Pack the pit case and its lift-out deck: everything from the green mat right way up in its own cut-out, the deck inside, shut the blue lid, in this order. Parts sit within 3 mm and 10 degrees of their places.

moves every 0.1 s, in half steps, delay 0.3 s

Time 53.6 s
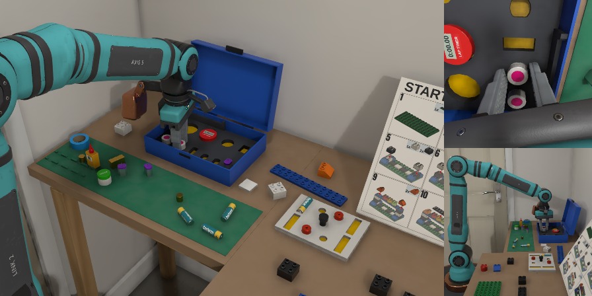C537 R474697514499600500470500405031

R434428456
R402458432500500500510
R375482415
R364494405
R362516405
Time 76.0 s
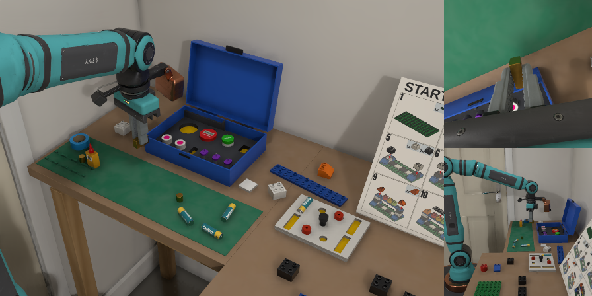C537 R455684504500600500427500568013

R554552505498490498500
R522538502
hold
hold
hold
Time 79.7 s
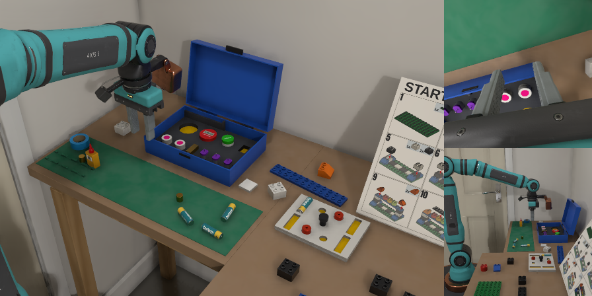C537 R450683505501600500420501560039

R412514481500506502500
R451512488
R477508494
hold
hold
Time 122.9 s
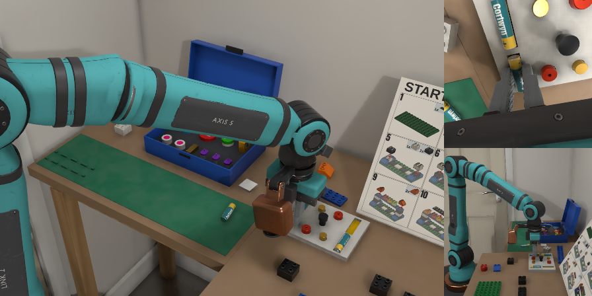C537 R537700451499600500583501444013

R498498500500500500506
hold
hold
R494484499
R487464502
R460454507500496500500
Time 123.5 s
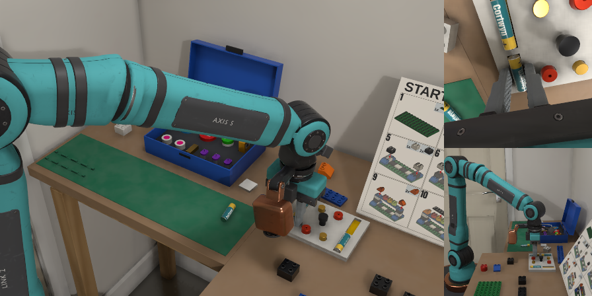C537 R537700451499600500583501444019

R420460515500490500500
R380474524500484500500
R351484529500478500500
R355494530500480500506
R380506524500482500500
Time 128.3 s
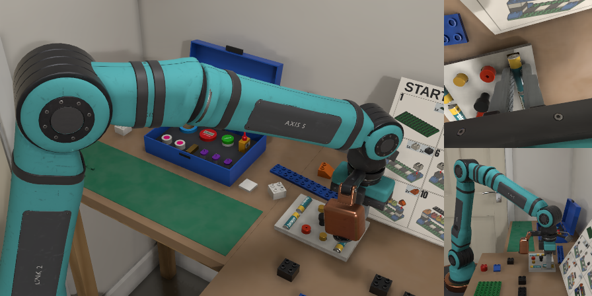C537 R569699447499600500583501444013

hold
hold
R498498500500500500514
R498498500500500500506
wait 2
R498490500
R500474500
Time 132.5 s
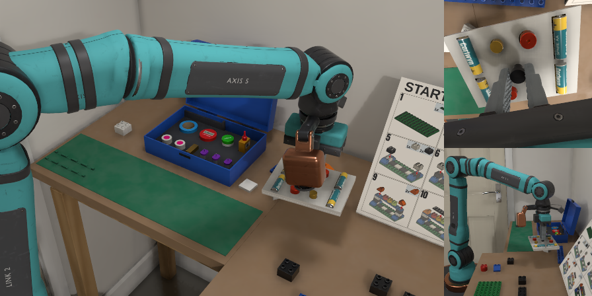C537 R543675459500600499593500464019

R389500605502432500500
R389500605500432500500
R384498606500434500500
R384498608502434502500
R384498610502434502500
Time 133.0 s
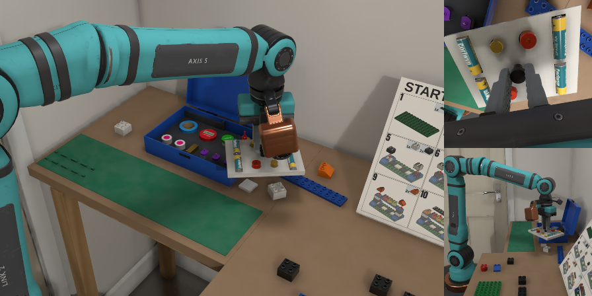C537 R520675482500600499599500513019

R386500610502434502500
R388502609502434500500
R392508607502434500500
R399516602502438500500
R416528585502448502500
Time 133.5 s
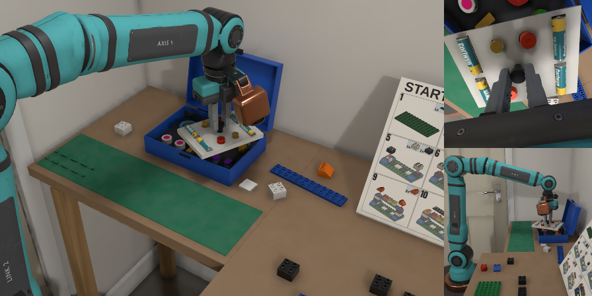C537 R496675505500600499582501558019

R439534560502464502500
R466526533502480502500
hold
R495502503
hold
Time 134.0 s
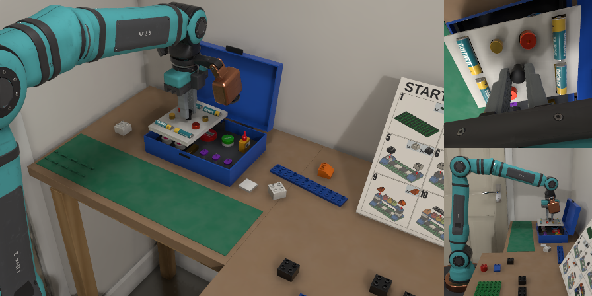C537 R478680523500600499554501584019

hold
hold
hold
R503498496
hold
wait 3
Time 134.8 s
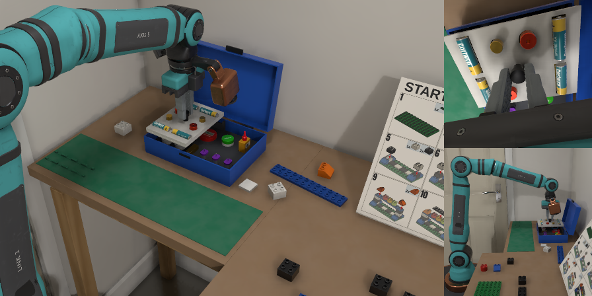C537 R477682524499600500552501585019

R496502499500498498500
R494508499
R494512499
R496510499
R498512498
R500512498
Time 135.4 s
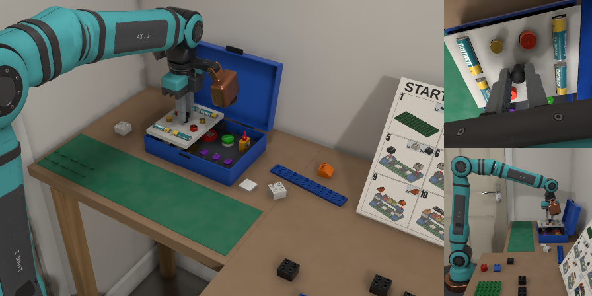C537 R477683524500600500552500586019

hold
R500502498
hold
hold
R500506498
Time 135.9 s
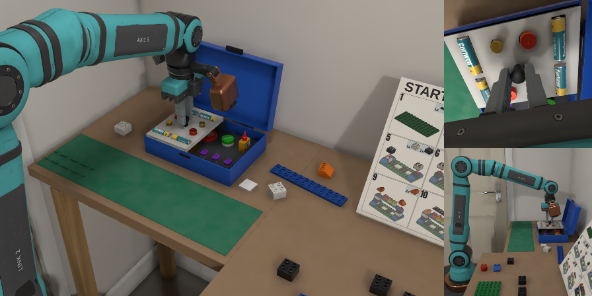C537 R476686524500600500552500586019

R500510498
R503510496
R503508494498500500515
R503508494498500500510
hold
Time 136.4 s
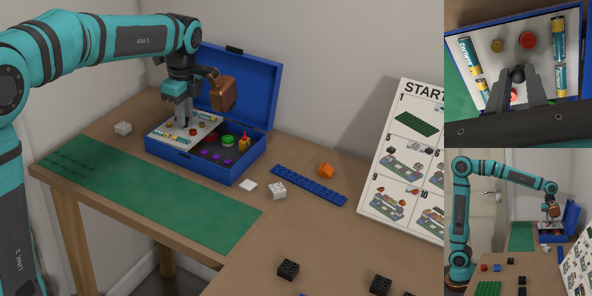C537 R476686524500600500552500586019

R500498498
R498492498
R500476498
R500452498
R500414498
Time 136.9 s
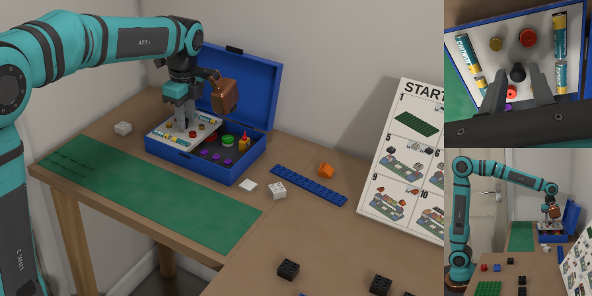C537 R477688524500600499552501586029

R500384498
R504366501502500498500
R515362509505500497497
R548364529514500492507
R587370550522502488500
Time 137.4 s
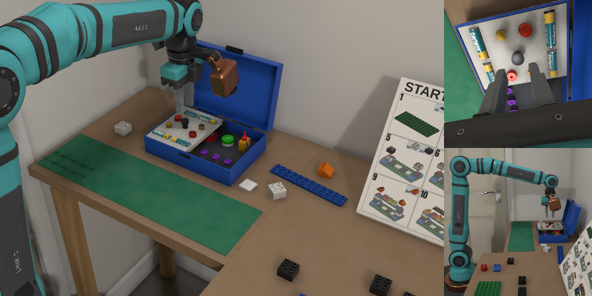C537 R477673524500600499552501586029

R622394568532502481500
R635422576536504480500
R620454569532502481500
R590476554525502484500
R553490532
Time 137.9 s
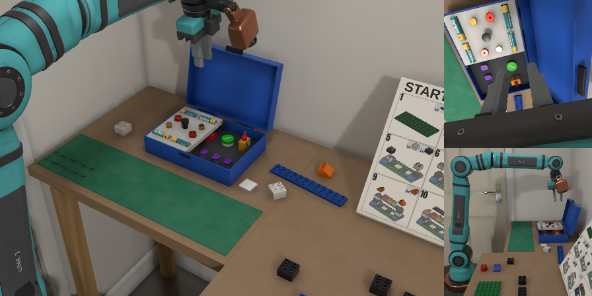C537 R492647532508599512552485584026

hold
hold
hold
hold
R499512504500502500500
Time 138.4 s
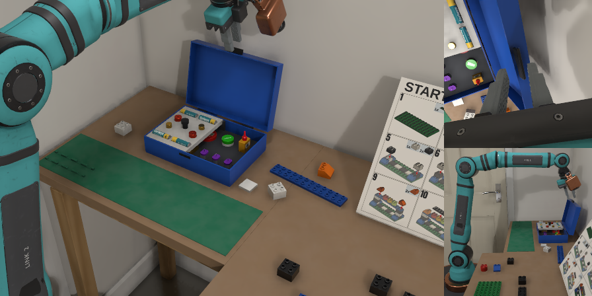C537 R507643541516595525551470581026

R500526510
R502532513
R502528511
R496516497502500498500
R489504484507500495500
R478492466512500492500
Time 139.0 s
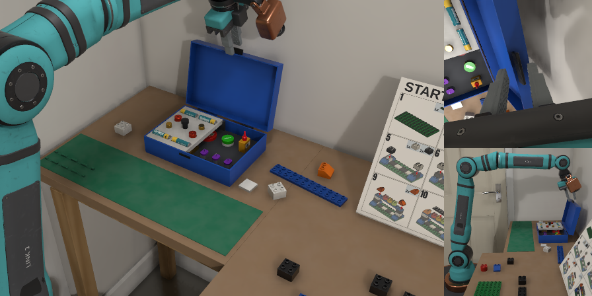C537 R507646543517595525551470580026

R466486448516500491500
R453486429520500487500
R446492416525500484500
R441502407527500482500
R443514407527500482500
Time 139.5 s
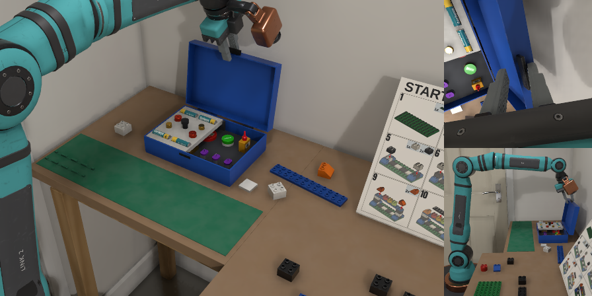C537 R504648539520593530550464579026

R446526414527500482500
R451536420527500482500
R457540432527500482500
R463538445523500484540
R474528463516502489540
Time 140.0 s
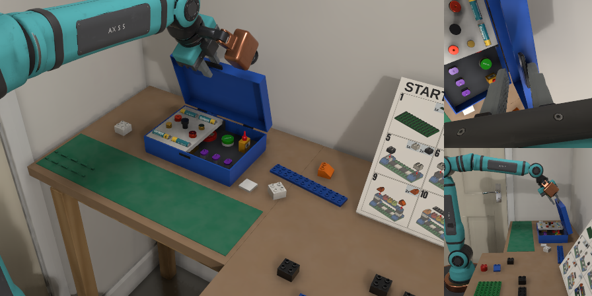C537 R493649521531583547544444570026

R483516479509500493532
R492510488505500497500
R493510491
R490524486500500500500
R487542480495500503500
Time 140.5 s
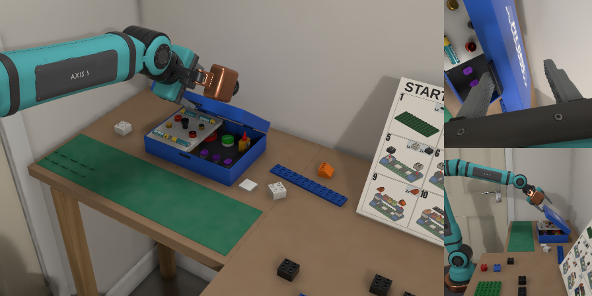C537 R486656511539571559538430560069

R482562473493500505500
R481576470491500507500
R482580473491500507500
R484578477491500505500
R489572484493500505500
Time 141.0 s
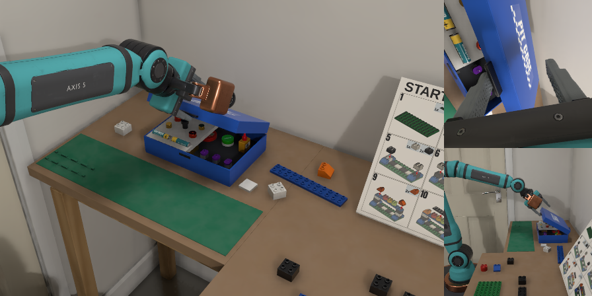C537 R484663507538572558539431561070

R490562488493500503500
R495554493495500503500
R497546495
R499542496498500502500
R499536496
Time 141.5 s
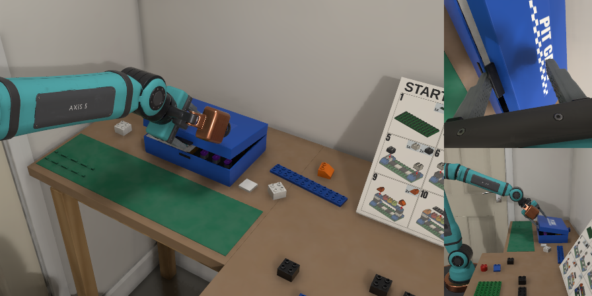C537 R481679503535576554541436564070

R493518491
R489498484
R482470475
R476446465
R473424459
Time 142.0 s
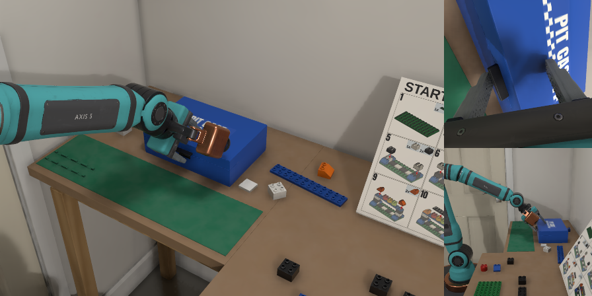C537 R481689502534578553542437566070

R471406458
R474402463
R479410470
R485438479
hold
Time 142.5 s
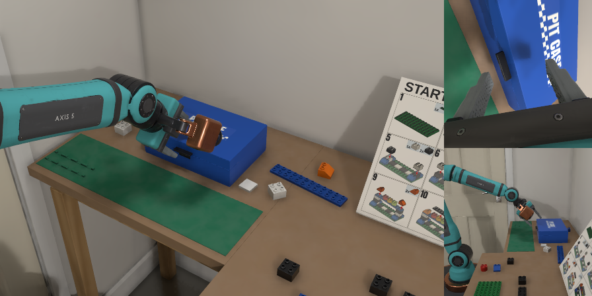C537 R476677496535578553542437566070

hold
hold
hold
hold
hold
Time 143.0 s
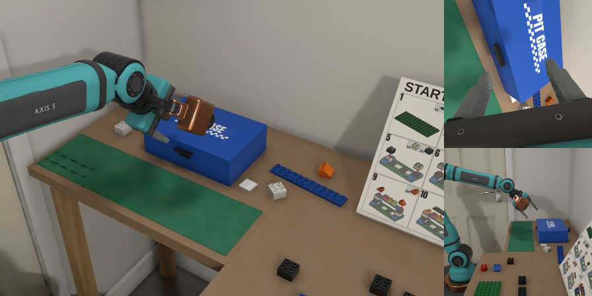C537 R473666491534578553542437566070

hold
hold
hold
hold
hold
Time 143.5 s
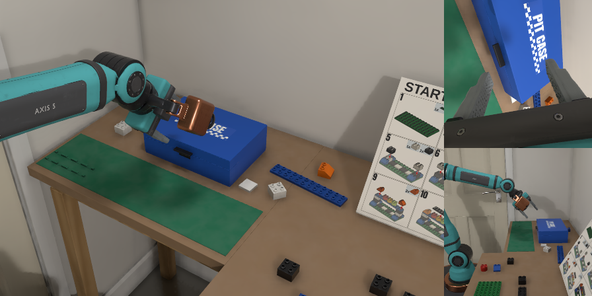C537 R473666492534578553542437566070

hold
hold
hold
hold
hold
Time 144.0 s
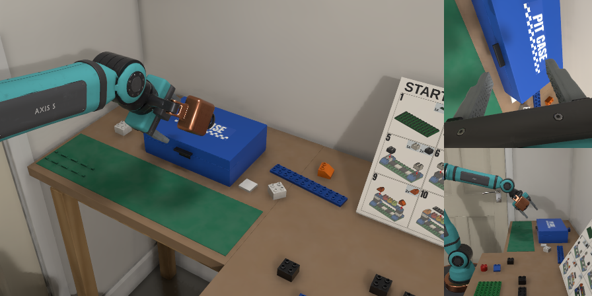C537 R473666492534578553542437566070

done
